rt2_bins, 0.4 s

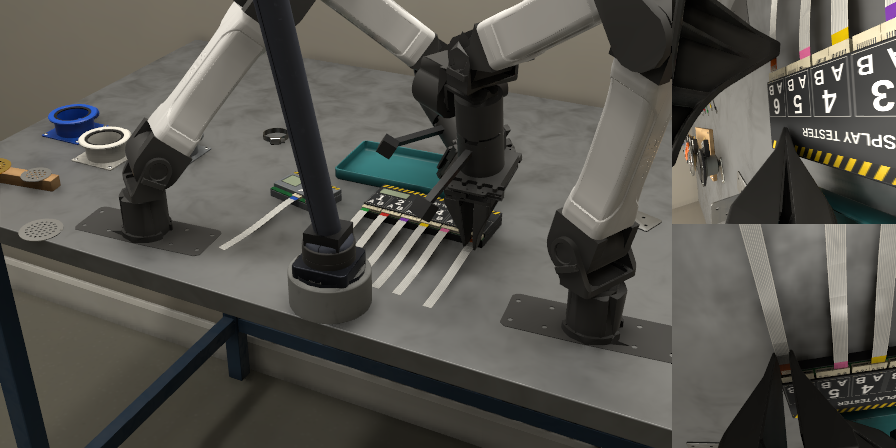R 158 -127 24, 20 -3 -98, 11 99 -1, 10. L 239 -110 28, -52 -68 -52, 31 41 -86, 0. Camera -841 -388 647, 79 35 -50, 40 -92 -2

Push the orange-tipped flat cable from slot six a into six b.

0 129 129 128 127 140 126 255 128 128 128 128 128 128 255
